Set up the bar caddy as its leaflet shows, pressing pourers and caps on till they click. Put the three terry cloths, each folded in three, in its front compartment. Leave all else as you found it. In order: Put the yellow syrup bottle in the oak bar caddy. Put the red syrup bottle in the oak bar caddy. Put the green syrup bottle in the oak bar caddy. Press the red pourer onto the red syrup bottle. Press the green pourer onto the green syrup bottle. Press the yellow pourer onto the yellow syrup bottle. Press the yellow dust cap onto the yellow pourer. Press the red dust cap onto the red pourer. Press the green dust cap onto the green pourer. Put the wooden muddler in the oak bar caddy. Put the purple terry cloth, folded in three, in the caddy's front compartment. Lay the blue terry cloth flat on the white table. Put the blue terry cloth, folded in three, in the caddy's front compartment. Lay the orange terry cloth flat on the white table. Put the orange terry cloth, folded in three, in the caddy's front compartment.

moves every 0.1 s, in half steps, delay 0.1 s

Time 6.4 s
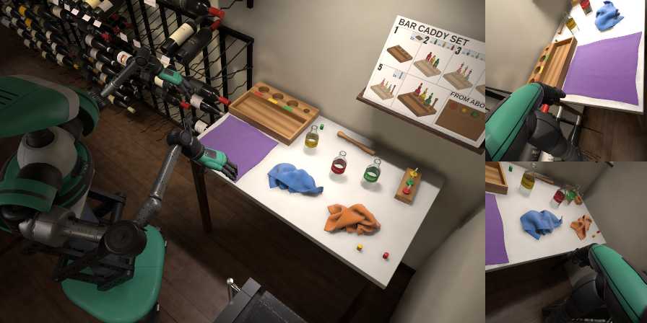C550 R473740432501600499600499504096t515488623i521606624m504606625r487607622l472604602e416713356 L423744542499600499400499496096t515512623i521394624m504394625r487393622l472396602e334747541

R496504509509498504500
R488508515517498507500e497506490
R482510523523498510500e496506484
R479510529532498515500e494510480
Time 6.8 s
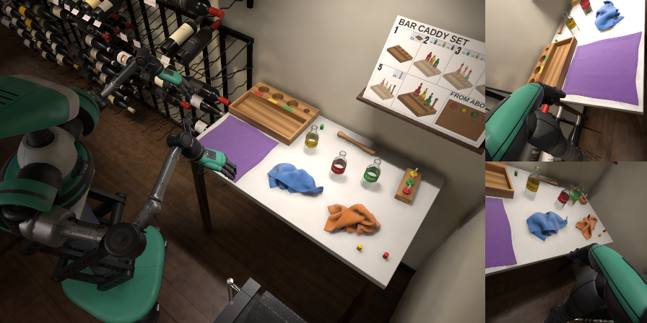C550 R471741435497600508600503505096t515488623i521606624m504606625r487607622l472604602e416714355 L423744542499600499400499496096t515512623i521394624m504394625r487393622l472396602e334747541

R473508534541500519500e491516478
R465502541549502524500e489518474
R458496544556502530500e487520471
R454486546563504535500e484522465
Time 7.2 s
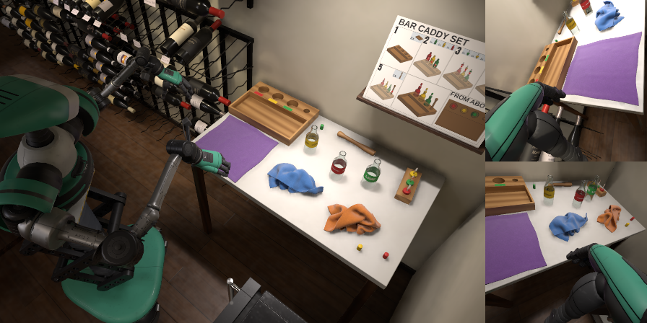C550 R464742444482591538598516507096t515488623i521606624m504606625r487607622l472604602e414717350 L423744542499600500400499496096t515512623i521394624m504394625r487393622l472396602e334747541

R453468545569510541500e482522462
R452450538575514549500e479524459
R456434528579516556500e475526457
R467416515584520562500e470524455
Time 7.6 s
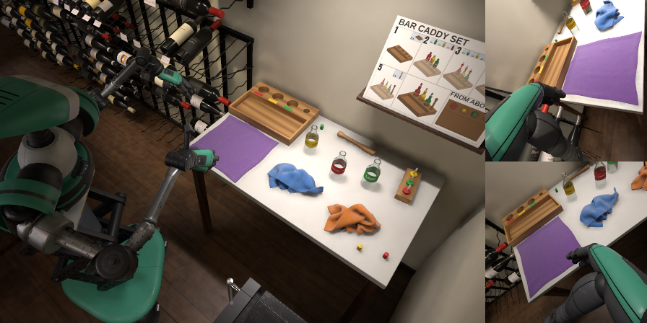C550 R453733455463552577590541515096t515488623i521606624m504606625r487607622l472604602e411722343 L423744542499600499400499496096t515512623i521394624m504394625r487393622l472396602e334747541

R480404497586524570500e466524452
R497396477590528577500e463524451
R518396452591530584500e459524451
R538404426592532590500e456520451
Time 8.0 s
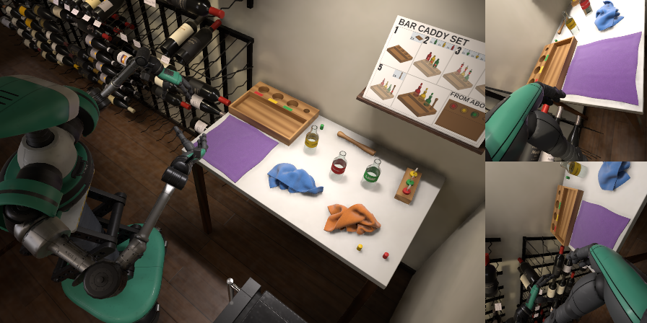C550 R450710454472478594565567535096t515488623i521606624m504606625r487607622l472604602e404726333 L423744542499600499400499496096t515512623i521394624m504394625r487393622l472396602e334747541

R559416402592534594500e453516452
R578438376593538601500
R594458352597540605500
R600482328603542607500
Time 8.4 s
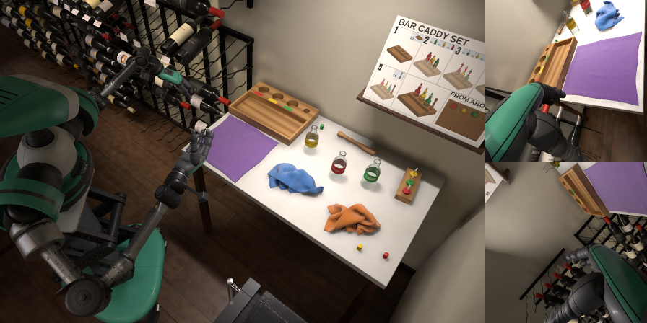C550 R466692431532425558530566569096t515488623i521606624m504606625r487607622l472604602e395728322 L423744542499600499400499496096t515512623i521394624m504394625r487393622l472396602e334747541

R597502310611542605500e453494457
R579520301616544598500e454488459
R557536306618544588500e457486464
R529550318618546579500e458482468
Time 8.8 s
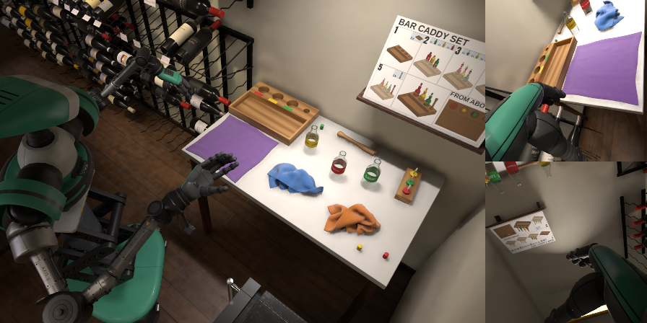C550 R487694389588456485524514596096t515488623i521606624m504606625r487607622l472604602e385727313 L423744542499600499400499496096t515512623i521394624m504394625r487393622l472396602e334747541

R504560334616550568500e460476471
R482568352612554559500e458478472
R464568370605558551500e463476476
R448568392597558544500e465476480
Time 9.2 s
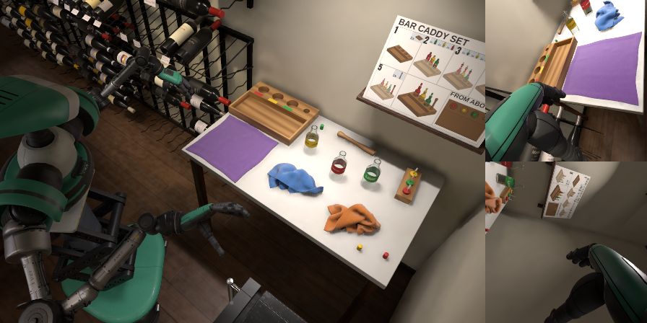C550 R487710354579530447561462569096t515488623i521606624m504606625r487607622l472604602e376723306 L423744542499600499400499496096t515512623i521394624m504394625r487393622l472396602e334747541

R438558411587560538500e468476481
R434548426577560532500e472476485
R435540439569560525500
R437530452559558519500
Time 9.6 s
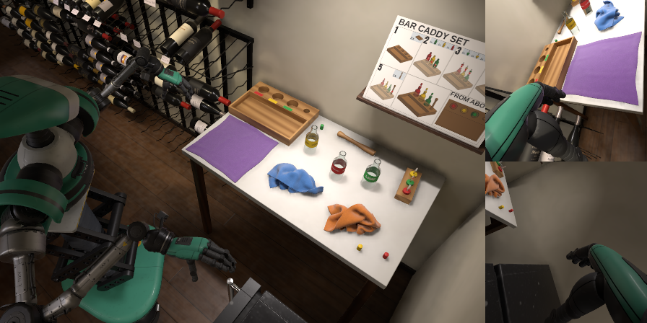C550 R474723336543578455589456509096t515488623i521606624m504606625r487607622l472604602e368717302 L423744542499600499400499496096t515512623i521394624m504394625r487393622l472396602e334747541

R441524461550554514500
R447516467542548512500
R454510472536544508500
R458506476530540505500
